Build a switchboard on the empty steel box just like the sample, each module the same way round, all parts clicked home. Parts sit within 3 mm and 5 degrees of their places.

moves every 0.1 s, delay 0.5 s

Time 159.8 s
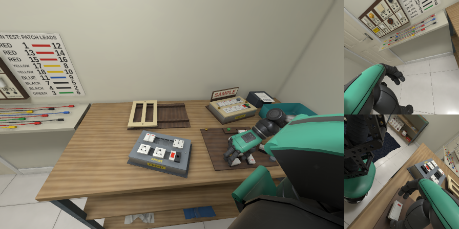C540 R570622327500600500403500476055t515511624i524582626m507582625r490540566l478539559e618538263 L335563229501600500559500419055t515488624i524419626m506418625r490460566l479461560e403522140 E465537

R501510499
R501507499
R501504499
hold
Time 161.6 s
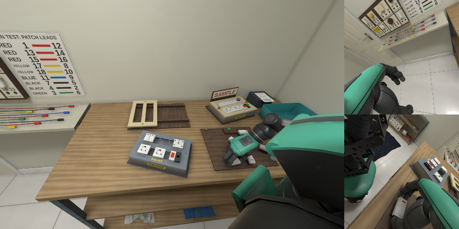C540 R570628328501600500403500476043t515516624i524574626m506576625r490541566l479539559e617539266 L335563229501600500559500419055t515488624i524419626m506418625r490460566l479461560e403522140 E465537

R500476499
R500471499r500500497l500500498
R498472500500502500500l500500498
R494477503500504500500
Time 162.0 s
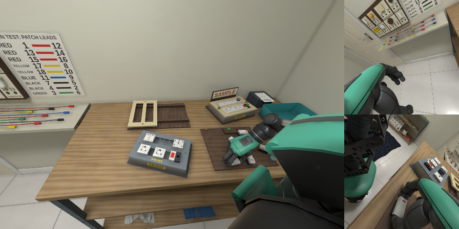C540 R570628328501600500403500476041t515520624i523576625m506576625r490541564l479539557e617539266 L335563229501600500559500419055t515488624i524419626m506418625r490460566l479461560e403522140 E465537

R488484506500507501500r500501497l500501498
R484490509500511501500
R479495512500515500500
R475499515500517500500e497503523
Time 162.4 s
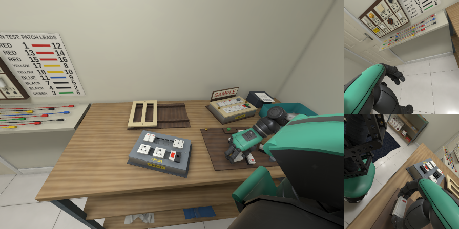C540 R570619328501600500403501476040t515519624i524575625m506575625r490540561l479540554e618537262 L335563229501600500559500419055t515488624i524419626m506418625r490460566l479461560e403522140 E465537

R471500516500518500500r500501499l500501499
R470500517500520500500
R470500517501520501500
R470500517501520501500r499501499
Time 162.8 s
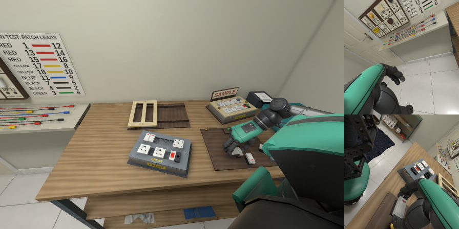C540 R564611331500600500401500488040t515519624i524575625m506575625r490541557l479541552e618536262 L335563229501600500559500419055t515488624i524419626m506418625r490460566l479461560e403522140 E465537

R470500516501520500500
R470500515500520500500
R471500514500520500500
R470500513501520500500
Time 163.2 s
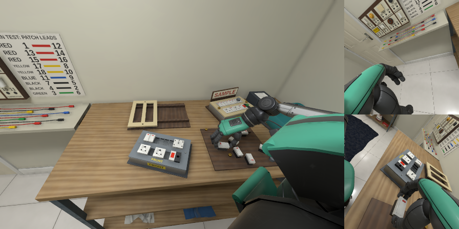C540 R554611338501600499401501511040t515519624i524575625m506575625r490542556l478541551e617536266 L335563229501600500559500419055t515488624i524419626m506418625r490460566l479461560e403523140 E465537

R470499511501521500500e488506534
R471499510501520501500
R472499509501520500500
R472499507501520500500
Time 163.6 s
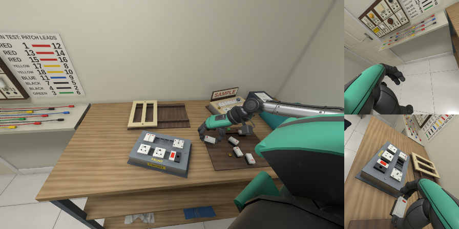C540 R541610345500600499408501539040t515519624i524575625m506575625r490543556l478542551e616533274 L335563229501600500559500419055t515488624i524419626m506418625r490460566l479461560e403523140 E465537

R471499506501521500500
R472499505500521500500
R472499503500521500500
R472499502501521501500
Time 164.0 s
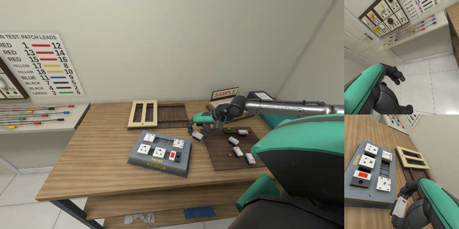C540 R527610351500600499424500566040t515519624i524575625m506575625r490543556l478542551e611534286 L336562229501600500559500419055t515488624i524419626m506418625r490460566l479461560e403522140 E465537

R472499500501520501500
R473500499500520500500
R473500498500520500500
R473500497500520500500
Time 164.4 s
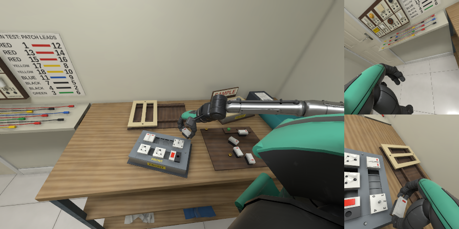C540 R515609353500600499447501584040t515519624i524575625m506575625r490543556l478542551e604537298 L335562229501600500559500419055t515488624i524419626m506418625r490460566l479461560e403522140 E465537

R473500497500520500500
R473500497500520499500e449505531
R474500498500520499500
R476501498500518500500
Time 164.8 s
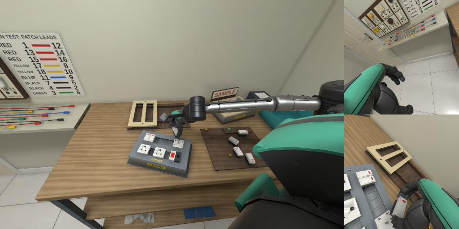C540 R505609354499600500469500595040t515519624i524575625m506575625r490543556l478542551e596539308 L335562229501600500559500419055t515488624i524419626m506418625r490460566l479461560e403522140 E465537

R480506498500515500500
R484511498500512500500
R490514498500508500500
R496514498500504500500
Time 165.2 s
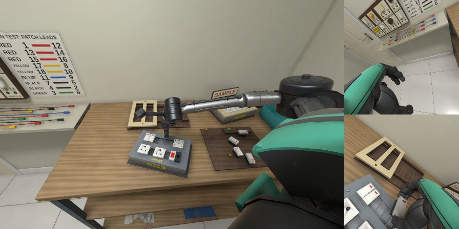C540 R493608353499600500497500600040t515519624i524575625m506575625r490543556l478542551e580541319 L336562229501600500559500419055t515488624i524419626m506418625r490460566l479461560e403522140 E465537

R500509499
R501504499
hold
hold
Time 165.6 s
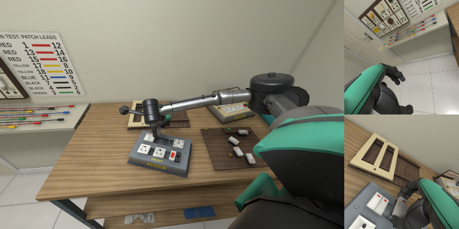C540 R484610353499600500520500598040t515519624i524575625m506575625r490543556l478542551e566544325 L336562229501600500559500419055t515488624i524419626m506418625r490460566l479461560e404522140 E465537

R502501500
R503503501501500499500
R503507500t502511498i499495499
R502511499500500499500
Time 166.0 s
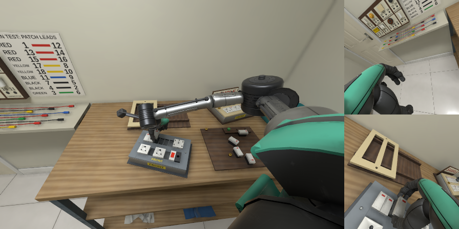C540 R482614353499600500523500597040t515519624i524575625m506575625r490543556l478542551e563546326 L336562229501600500559500419055t515488624i524419626m506418625r490460566l479461560e403522140 E465537

R501513499
R501512499
R501512498
R501512498
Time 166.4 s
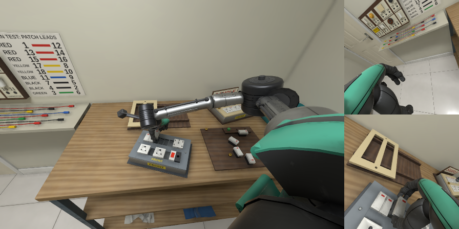C540 R483615353500600501523499597040t515519624i524575625m506575625r490543556l478542551e563546326 L336562229501600500559500419055t515488624i524419626m506418625r490460566l479461560e403522140 E465537

hold
R501506499
hold
hold
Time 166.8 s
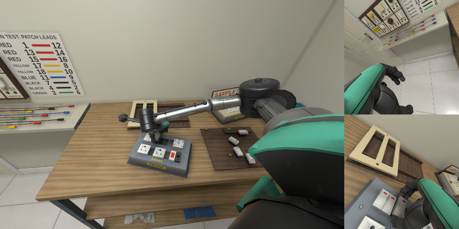C540 R483620353500600501523499597040t516519624i524575625m506575625r490543556l478542551e562548326 L336562229501600500559500419055t515488624i524419626m506418625r490460566l479461560e403522140 E465537

Rt500509499i500496500m500496499
Rt500503500i500499500m500499500
Rt500499500i500501500m500501500
Rt500498500i500501500m500501500
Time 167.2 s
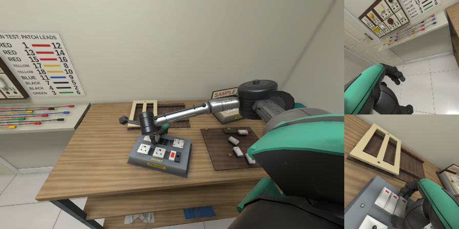C540 R483622353500600501523499597040t516519624i524575625m506575625r490543556l478542551e561549326 L335562229501600500559500419055t515488624i524419626m506418625r490460566l479461560e403522140 E465537

Rt500498500i500502500m500502500
Rt500497500i500502500m500503500
Rt500494500i500505500m500505500r500499501l500499501
Rt500493500i500506500m500506500r501497503
Rt499493500i500506500m500505500r500498506l501498505
Rt499494500i500505500m500504500l501499504
R502499498t499495501m500503501e492498502
R502484499498500500500r500500502l500500502e496492502
R501470498496500501500t499499501i500499501m500500501r500500502e499488502
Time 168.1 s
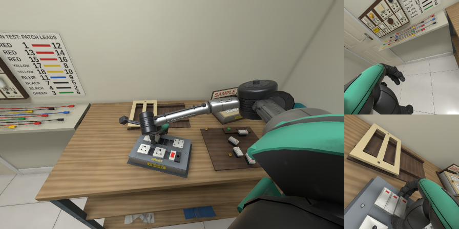C540 R483622353500600501523499597046t516517624i524578625m506578625r490542556l478541551e561549326 L336562229501600500559500419055t515488624i524419626m506418625r490460566l479461560e403522140 E465537

R498473488493500503500t500503500i500497500m500498500r500500502l500500502
R496488477490500503500r500500502
R497502479491500502500r500500502l500500502
R498510488495500501500i500499500m500499500r500500502
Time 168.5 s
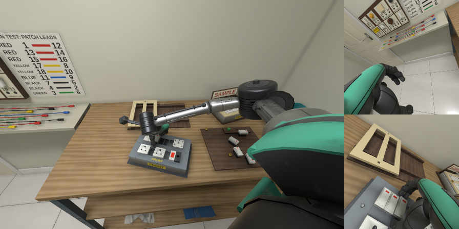C540 R483621353500600501523499597060t515509624i524585625m506584625r490540562l479540555e562547326 L335562229501600500559500419055t515488624i524419626m506418625r490460566l479461560e403522140 E465537

R500514495498500501500t500501500
R501514498l501500501
R502514498
R502516498
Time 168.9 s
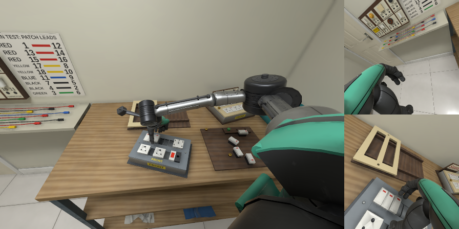C540 R482613349497600492523509597056t515511625i524582625m506582626r490540564l478540557e564545326 L335563229501600500559500419055t515488624i524419626m506418625r490460566l479461560e403522140 E465537

R502515497m500502501
Ri500502501
hold
Ri501503501m501504501
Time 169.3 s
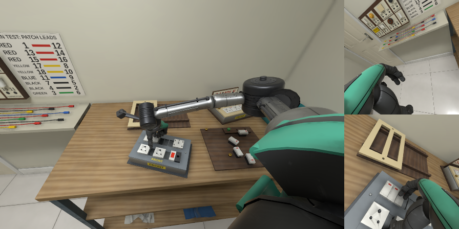C540 R481616346495599488523513596053t515512625i524580625m506580625r490540566l479539559e563547326 L335562229501600500559500419055t515488624i524419626m506418625r490460566l479461560e403522141 E465537

R502510498i501501501m501502501
R502504498t500501500
R502497498
R504489498497499500500i500501501
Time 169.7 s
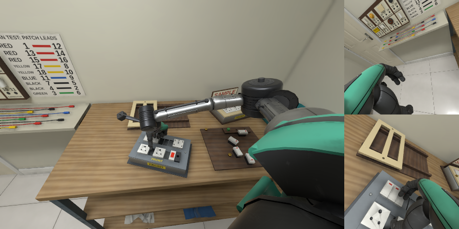C539 R481618347495599489523511597052t515512625i523579625m506579625r490540566l479539559e563547326 L335563229501600500559500419055t515488624i524419626m506418625r490460566l479461560e403523141 E465537

R507484499
R512485498500498500500i500499500m500499500
R518490498501498500500i500499499
R525496497501497500500e517494495
R532501497501496500500e523495491
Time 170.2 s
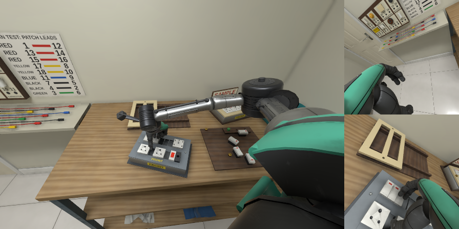C540 R481617345496599488523513596053t515513625i524581626m507581626r490540566l479539559e564546325 L336563229501600500559499419055t515488624i524419626m506418625r490460566l479461560e403522140 E465537

R541502497501495500500e533495485
R549502496502495500500e540495478
R554502496502494500500e545493471
R556503495502493500500
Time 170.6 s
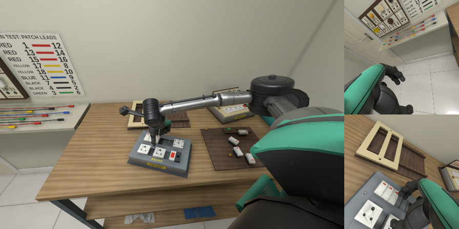C540 R487611345496599488521513597052t515513625i524580626m507580626r490540566l479539559e572544323 L335562229501600500559500419055t515488624i524419626m506418625r490460566l479461560e403523140 E465537

R557503495502493500500
R556503496502494500500
R556502496502494500500
R556503496503494500500e526490453
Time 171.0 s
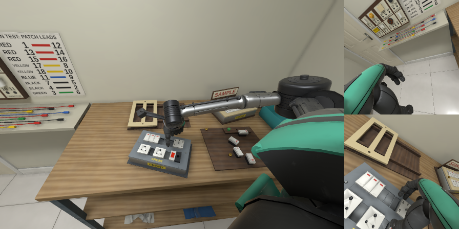C540 R504611344497599490514510598052t515513625i524580625m507580626r490540566l479539559e590541312 L336562229501600500559499419055t515488624i524419626m506418625r490460566l479461560e404522140 E465537

R557503496503494500500
R556503496502494500500
R557502496502494500500
R556502496502494500500
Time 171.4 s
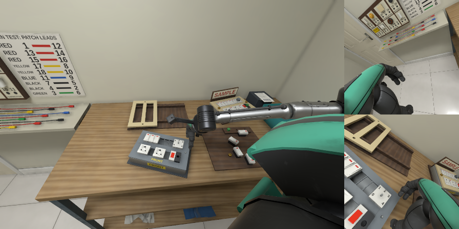C540 R524612343498600492505508600052t515513625i524580625m507580626r490540566l479539559e605537297 L335563229501600500559500419055t515488624i524419626m506418625r490460566l479461560e403523140 E465537

R553503496502494500500
R547503496502494500500
R538504497502496500500
R530505498502497500500
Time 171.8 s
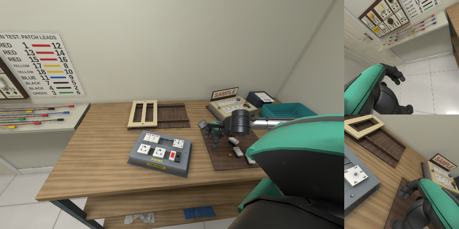C540 R549613342499600495495504600052t515513625i524580625m507580626r490540566l479539559e617527267 L335562229501600500559500419055t515488624i524419626m506418625r490460566l479461560e403523140 E465537

R522511498501498500500
R516516498500498500500
R509518498
R504516499
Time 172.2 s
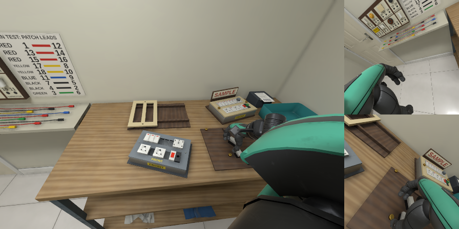C540 R568614341499600498487502599052t515513625i524580625m507580626r490540566l479539559e616520256 L335562229501600500559500419055t515488624i524419626m506418625r490460566l479461560e403522140 E465537

R501510499
hold
hold
hold
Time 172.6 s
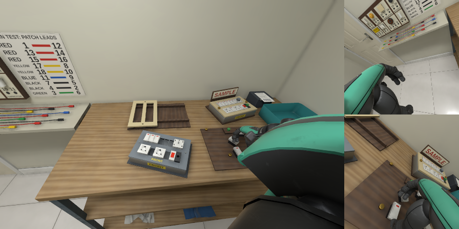C540 R577617341499600499484500599052t515513625i524580625m507580626r490540566l479539559e616518255 L335563229501600500559500419055t515488624i524419626m506418625r490460566l479461560e403522140 E465537

R502503500501500500500
R503505501502499499500
R503509501
R502511499
R501512499
